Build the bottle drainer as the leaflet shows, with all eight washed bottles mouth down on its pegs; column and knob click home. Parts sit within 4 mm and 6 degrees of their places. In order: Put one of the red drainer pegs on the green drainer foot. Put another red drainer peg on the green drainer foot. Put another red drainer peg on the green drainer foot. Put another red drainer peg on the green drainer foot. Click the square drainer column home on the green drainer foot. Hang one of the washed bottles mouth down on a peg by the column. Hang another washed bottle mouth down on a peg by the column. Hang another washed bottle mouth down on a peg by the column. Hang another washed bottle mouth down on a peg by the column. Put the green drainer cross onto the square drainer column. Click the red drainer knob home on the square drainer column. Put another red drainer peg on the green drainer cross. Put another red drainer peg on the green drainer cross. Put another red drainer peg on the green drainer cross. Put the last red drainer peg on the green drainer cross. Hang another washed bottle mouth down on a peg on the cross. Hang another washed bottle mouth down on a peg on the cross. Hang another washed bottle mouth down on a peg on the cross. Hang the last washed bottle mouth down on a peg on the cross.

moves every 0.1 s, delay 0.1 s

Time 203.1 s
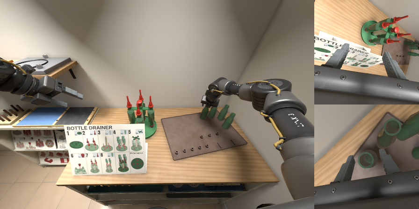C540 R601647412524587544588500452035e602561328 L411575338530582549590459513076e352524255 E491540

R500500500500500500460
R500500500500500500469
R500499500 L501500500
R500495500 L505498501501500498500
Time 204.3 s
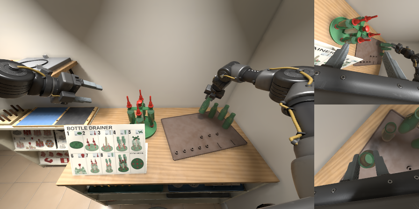C540 R593620407501591541585521452031e611546323 L442569345555555563565425509076e353530263 E491540

R470462482497500520500 L548502510508497480500
R468465479497500520500 L547504510508497480500
R465467478496500521500 L547506510508497480500
R463470476496500521500 L546509510508497480500e516541535
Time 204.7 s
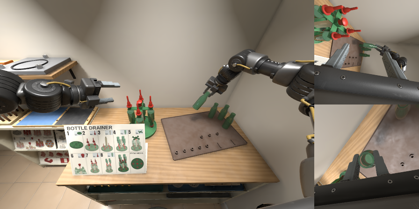C540 R579606399475590537576542450031e619542317 L461571349564531570542409502076e357541275 E491540

R461473475497500521500 L544513510508497481500e519552535
R460476473497499521500e512503491 L541518509508497481500e521567531
R459478472497499521500 L537522507508497480500e526581526
R458479472497500521500 L530524506508496481500
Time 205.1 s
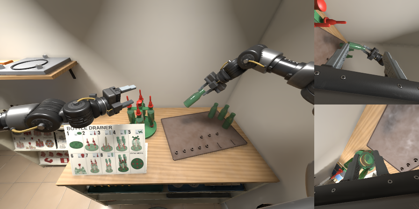C540 R565597389453582533564557448031e626543311 L476577352567510574520402495076e366565287 E491540

R458481471497500521500 L522524505507496484500
R458483470496499521500 L514520503506497489500
R457485470496499521500 L508513502504498492500
R456487470497500521500 L503507501
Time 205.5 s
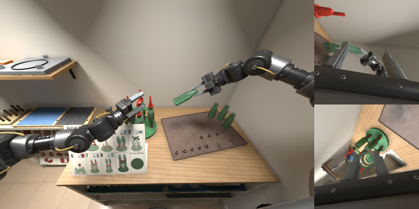C540 R548591378432567530545571445031e632550306 L483586354564493577503401488076e375590289 E491540

R457489470497500521500
R457492470497499522500
R458494471497499521500e505522494
R462497473497499519500e502519498
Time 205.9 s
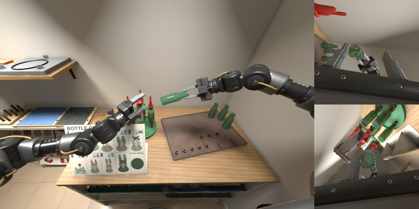C540 R531587366416546528524578443030e636559303 L483586354563492577502401487076e376592289 E491540

R468499477497500517500e501519498
R478501484498500512500e500516499
R486502489499500508500e499512500
hold
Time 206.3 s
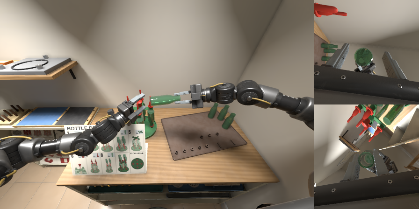C540 R521588359409532527510580440031e636565303 L483586354563492577502401487076e376592289 E491540

hold
R500500499 L500500499
R499500499499500501500
hold
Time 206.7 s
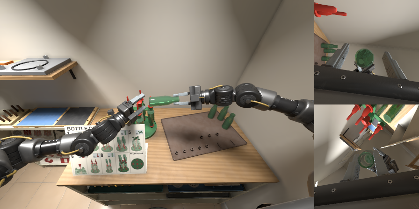C540 R520588358408530527509579440031e636566302 L483587354563492577502401487076e376592289 E491540

R500499500
hold
L503500500
L507500501
L514499502
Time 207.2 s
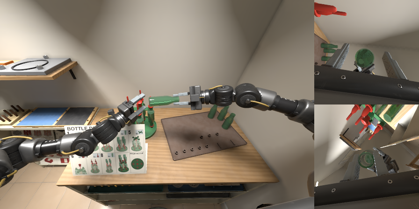C540 R521588358408530526509579440031e636566303 L484587354563492577502401487076e377592290 E491540

L520499503
L522499503e519504514
L522500503e519503514
L517499502
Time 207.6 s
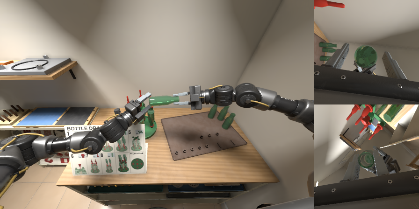C540 R521587358408530526509579440031e635565302 L494586356563492577502401487076e384593295 E491540

L511499501500501500500
L504500500
hold
hold
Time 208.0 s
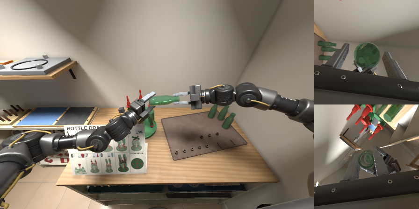C540 R521587358408530526509579440031e636565303 L496586356564492576502401487076e387594296 E491540

L500500500500500500460
L500500500500500500460
L500500500500500500460
L500500500500500500460
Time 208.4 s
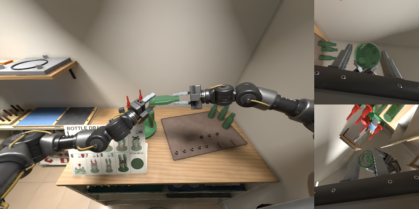C540 R521588358408530526509579440031e636565302 L496586356564492576502401487049e387594296 E491540

L500500500500500500460
L500500500500500500490
R499499500501500500526 L500500499500500500490
L500500499500500500490
hold
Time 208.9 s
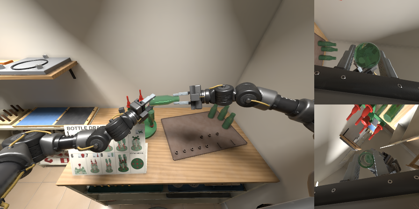C540 R520587359409530527509580440040e635565303 L496586356564492576502401487049e387594296 E491540

R500500499 L500498500
hold
hold
R503500500 L498499500
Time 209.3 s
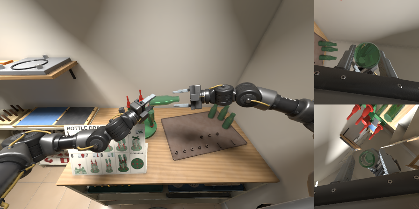C540 R520587358409530527509580440057e636565303 L496586356564492576502401487049e387593296 E491540

R508500501 L494498499
R518500503500500499500 L491495499500500503500
R530499505499500497500 L489491500500501507500
R541497507499500493500 L490485503500502511500
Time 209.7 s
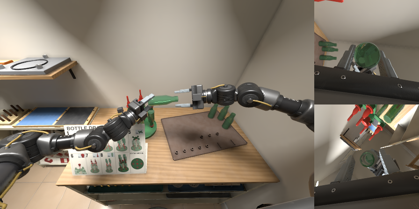C540 R526587359409531527510579440057e639564299 L493585356564494576505401488049e383589296 E491540

R550497510499500488500e513481484 L493479505500502515500
R556500512499500484500e510477486 L494476508500502518500
R558503514498501481500 L494475511500502519500
R560507515498501480500 L494476515500503520500
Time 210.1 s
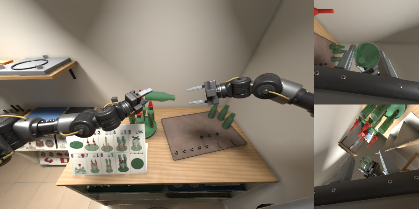C540 R547587364416547526523576439057e643557293 L490577358566508574526404487049e378564299 E491540

R560510515498501479500 L493478517499503520500e507430502
R560513514498501478500 L492480519499502520500
R560514514497501478500 L492481521500502520500
R559517513497501478500 L492483522500502521500
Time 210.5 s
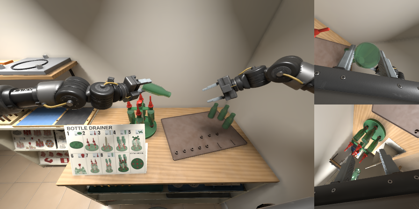C540 R571591370433570526542565436057e642550294 L487568366564527572552416486049e382539299 E491540

R559519514498501478500 L490484524500502520500
R559522514498501478500e488480512 L490486525499502520500
R558524513498501478500e487477512 L489489526499503520500
R557526513498501478500e486481513 L489490526500503520500
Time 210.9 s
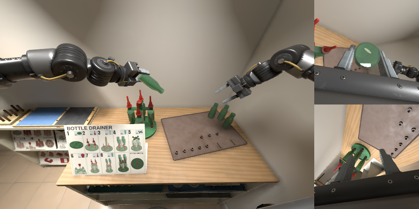C540 R595599375456586524558548434057e637543299 L484562376556546569573434484049e390524299 E491540

R556531513498501477500e485491516 L488492527501502520500
R553535512498501478500e485497517 L489494528500502520500
R550539511498501478500e486504517 L489496529500502520500
R546543511499501478500 L488498529500503520500
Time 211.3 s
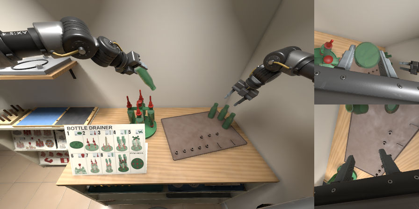C540 R618612380483596522568527432057e632541305 L479559387543561567589458480049e404515301 E491540

R539547509499501478500 L488500529500503520500
R531547507499501481500 L488502528500502519500
R523544506499500484500 L489507526501502519500
R515535505499500489500 L490513521501502516500
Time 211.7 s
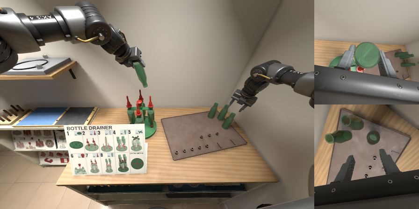C540 R633630383510598519572506431057e626549312 L474560399527571565596484477049e420512304 E491540

R508523504500500494500 L493516515501501512500
R503511502 L494516509500500508500
R500504500 L496513504500500504500
L498507500
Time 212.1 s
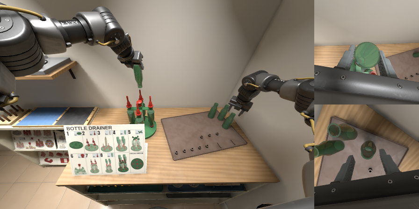C541 R636639385517597519572501431057e624552313 L471566405517574565597500475049e428514306 E491540

R499499499
L500500499
L500500500
hold
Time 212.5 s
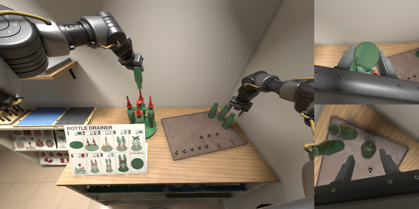C540 R636639385517597519572501431057e625552314 L471568405517574565597500475049e428515306 E491540

hold
R501503500 L500502499
R501508500 L500506499
R503515501 L500513500
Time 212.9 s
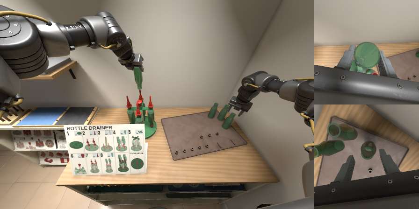C540 R636641385517597519572501431057e624553314 L471569405517574565597500475049e427516307 E491540

R504519502500500499500 L500519500
R504517502 L500523500
R502512502 L500524500
L499525499
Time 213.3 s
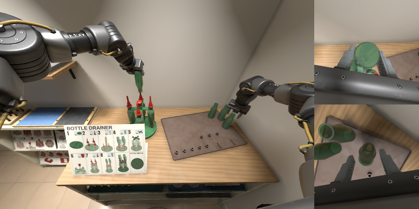C541 R638647386518597519572500431057e623557315 L471577405517574565597500475049e425520308 E491540

R499501499500500500500 L499525498
L499523499
L500521499e500507503
L500515500e501505502
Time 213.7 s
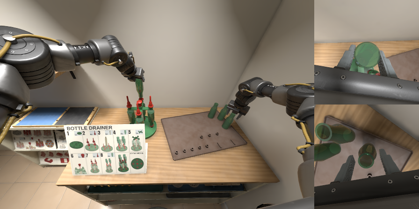C540 R637648386518597519572500431057e623558316 L471587405517574565597500475049e424525310 E491540

L501508500
hold
L500500498
R500499500500500500460 L500500499500500500527
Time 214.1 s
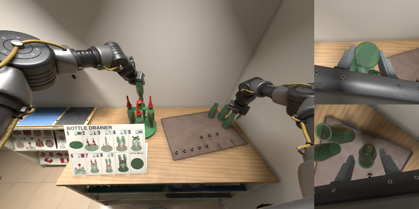C540 R637648386518597519572500431057e622557316 L471590406517574565597500475049e424525311 E491540

R500499500500500500460
R500500500500500500460
R500500500500500500460
R500500500500500500464
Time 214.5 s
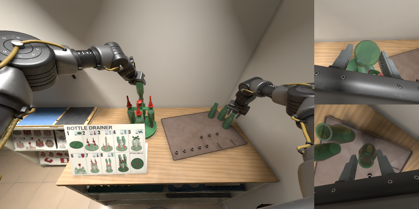C540 R638648386518597519572500431030e622557316 L471590406517574565597500475075e424526311 E491540

hold
R500499499
R500495499 L500496499
R500489500 L500490499
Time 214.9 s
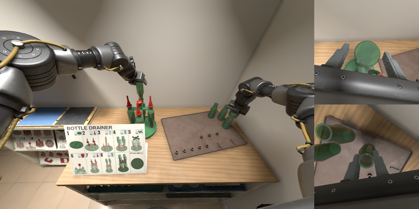C540 R638648386518597519572500431029e623557316 L471590405517574565597500475076e424525311 E491540

R497478499499500501500 L500479499
R493469497498500503500 L500472498501500499500
R485461494496500506500 L501469495502500496500
R477459491494500509500 L501471493504501492500
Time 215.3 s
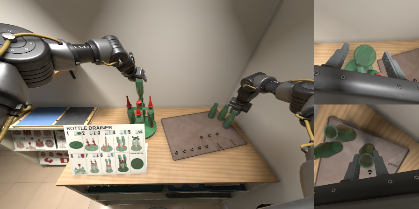C540 R635636385514598516572501431029e623551315 L472580405518573566597498475076e423520308 E491540

R466460488491500513500 L503478490506501488500
R457465485489500516500e485478508 L503486487507501484500
R450471484488500517500e484477507 L504492484508501482500
R448475483488500516500e484477506 L505494483509501482500
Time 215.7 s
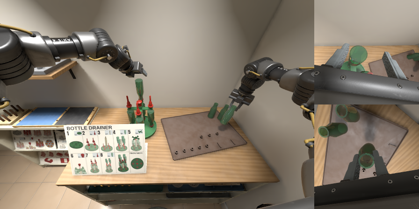C540 R622623380496600504572506430029e618542317 L473573401531563571595484473076e408521305 E491540

R446479481488500517500e486481505 L507495480509501482500
R446482480488500517500e489485503 L508495479509501481500
R446484479488500517500e492490502 L507496478509501481500
R444486479488500517500e494494502 L507496477509501481500
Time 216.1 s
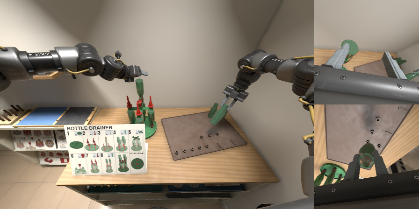C540 R600615372473596489569511429029e614536319 L476572393545544578588463469076e393529302 E491540

R443487480488500518500e497498501 L506497476509501482500
R443488480488500518500e499501501 L506499474509501482500
R443490479488500518500e501506501 L507500472509501481500
R443491479488500517500e504516502 L508500469510501481500
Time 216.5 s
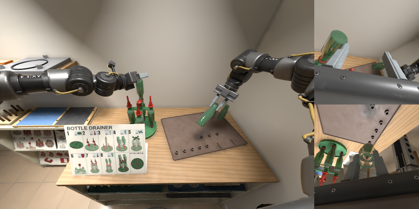C540 R577610364451583474566516427029e613536319 L479570382554521581576446463076e382543300 E491540

R444492479488500518500e505522502 L508502465510501482500
R445493480488500518500 L508505462509501482500
R445494480488500518500 L509508458509501482500e501570498
R444495480489500518500 L509512455509501482500e509579496
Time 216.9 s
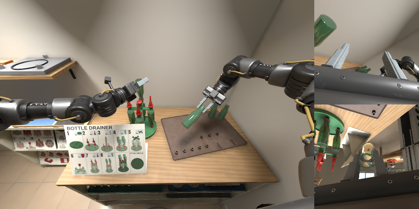C540 R554607356434564462562519424029e615546320 L482571367557496582560434455076e379566299 E491540

R445497481489500518500 L509516451509500483500e518584493
R447500481488500518500 L510521449508500485500
R452501483489500516500 L510526451507500489500
R460503485491501514500 L509531454506500491500
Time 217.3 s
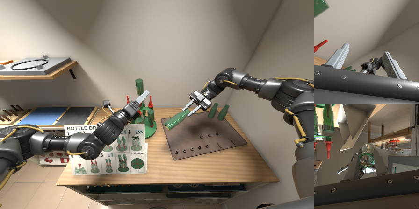C540 R532606349421540453558521421029e615563321 L485579347555476580544427448076e386598293 E491540

R470503489493501510500 L508537457505500493500e520562470
R482503493496500507500 L508541462503500495500e516550470
R491502497498500504500 L507542469502500497500e512539472
L505538477e508528476
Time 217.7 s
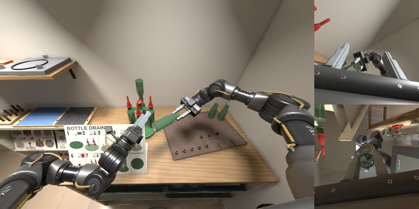C540 R521607345417526451555521419029e613573321 L488594331552468579538426445076e392620281 E491540

L503529486
L502518492
L501509497
hold
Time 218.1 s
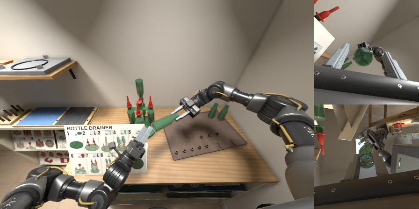C540 R521608345417526451554521419029e613573321 L489605326552466579537426444076e393625276 E491540

hold
hold
L503500501
L507500504
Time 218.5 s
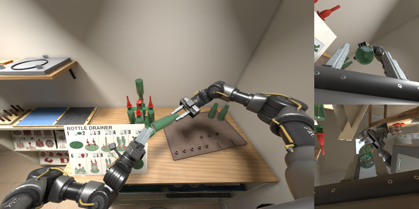C540 R521608345417526451554521419029e613573321 L490605326552467579537426444076e394625276 E491540

L512500508
L517499511
L520500512500499500500
L519500512
